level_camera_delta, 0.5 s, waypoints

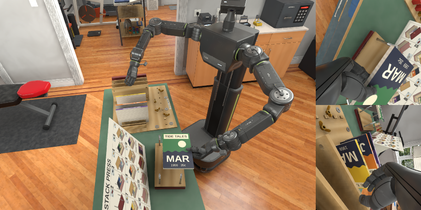R -200 748 1029, -49 87 -8, 16 0 -99, 15, tips 13 26 104, 18 53 105, 4 53 105, -10 54 102, -23 55 92. L 127 773 520, -98 -10 15, 12 -98 15, 3, tips 13 -31 104, 17 -48 105, 5 -46 105, -10 -44 102, -22 -42 92. Base. Camera 922, -1 68 74, 100 2 0

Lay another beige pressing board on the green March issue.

R501540500500500500501t500499500i500501500m500500500r500500500l500501500 L501567500497499491497t499473487i499517493m499507497r500503499l500500499 B500500500
